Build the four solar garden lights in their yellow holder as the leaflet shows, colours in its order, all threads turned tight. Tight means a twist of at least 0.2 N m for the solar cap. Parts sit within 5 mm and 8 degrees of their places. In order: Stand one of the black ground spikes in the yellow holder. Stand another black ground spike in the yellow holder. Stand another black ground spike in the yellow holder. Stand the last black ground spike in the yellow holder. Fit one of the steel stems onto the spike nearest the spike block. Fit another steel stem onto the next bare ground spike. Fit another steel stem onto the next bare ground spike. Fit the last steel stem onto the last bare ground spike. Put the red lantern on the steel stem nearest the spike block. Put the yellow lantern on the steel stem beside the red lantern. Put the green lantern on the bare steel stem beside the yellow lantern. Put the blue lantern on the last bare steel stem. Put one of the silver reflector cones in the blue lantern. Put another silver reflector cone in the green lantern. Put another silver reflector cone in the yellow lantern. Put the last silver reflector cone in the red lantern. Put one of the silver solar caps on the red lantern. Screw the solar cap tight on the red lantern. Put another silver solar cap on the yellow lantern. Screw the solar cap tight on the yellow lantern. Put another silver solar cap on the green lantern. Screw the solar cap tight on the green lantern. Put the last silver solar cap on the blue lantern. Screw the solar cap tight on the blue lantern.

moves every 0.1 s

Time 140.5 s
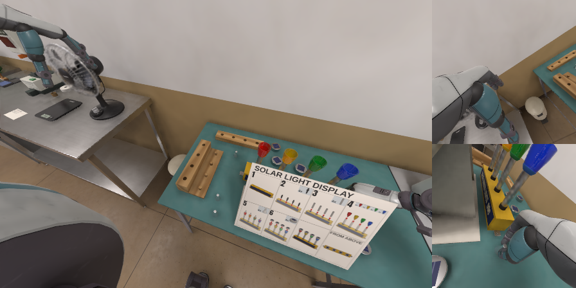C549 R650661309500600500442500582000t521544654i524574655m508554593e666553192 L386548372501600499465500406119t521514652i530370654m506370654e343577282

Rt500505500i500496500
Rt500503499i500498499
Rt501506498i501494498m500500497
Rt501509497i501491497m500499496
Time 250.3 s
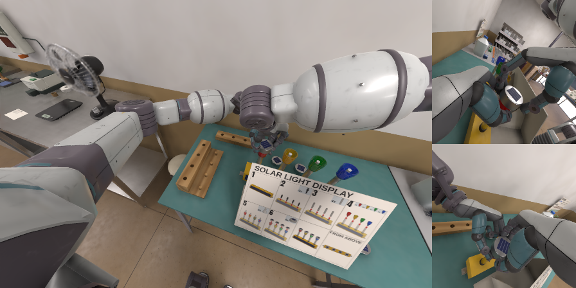C549 R552605347501600502590498543057t521519653i533597655m509597655e625514293 L552615348485544411401500516022t521472653i523415655m509444579e434579354

Rt500511500i500490500m500489500
Rt500502500i500499500m500500499
Rt501510498i500496499m500498498
Rt502521496i499492498m500494497 Lt504474493
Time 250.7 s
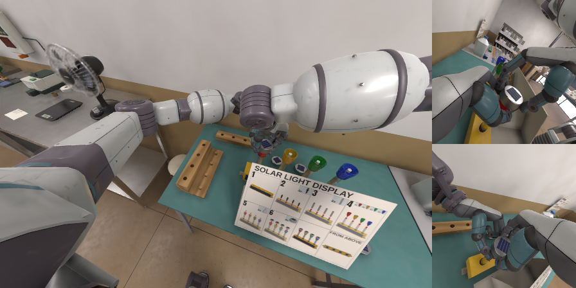C549 R552605347501600502590498543051t521522653i534595655m509593654e625514293 L552615348485544411401500516022t521471653i523415655m509444579e434579354

Rt502525495i499488498m500491498
Rt502523495
Rt502525495i499484498m499488498
hold
hold
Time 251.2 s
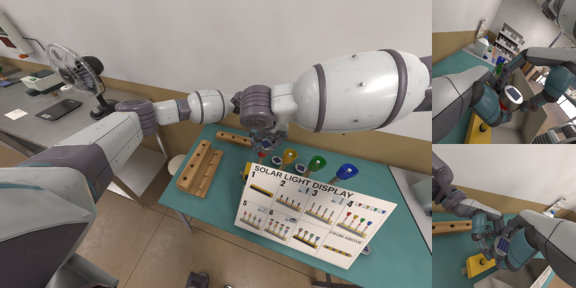C549 R552605347501600502590498543048t521523653i534594655m508591654e625514293 L552615348485544411401500516022t522471653i523415655m509444579e434579354

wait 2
Rt501516497i499491498m500494498
Rt500503500i500499500m500499500
Rt500499500i500501500m500501500
hold
Rt500500499i500501500m500501500
Rt500499500i500501500m500501500
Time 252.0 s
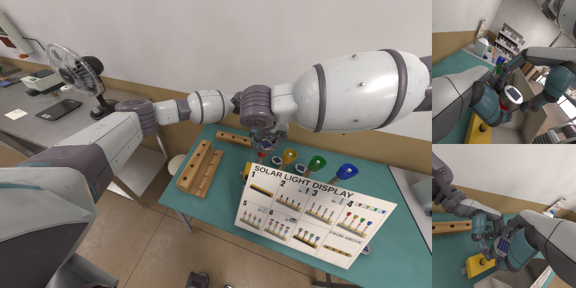C549 R552605347501600502590498543053t521521653i534596655m508593654e625514293 L552615348485544411401500516022t522471653i523415655m509444579e434579354

Rt500497500i500504500m500504500
Rt500497500m500504500
Ri500502500
Rm500501500
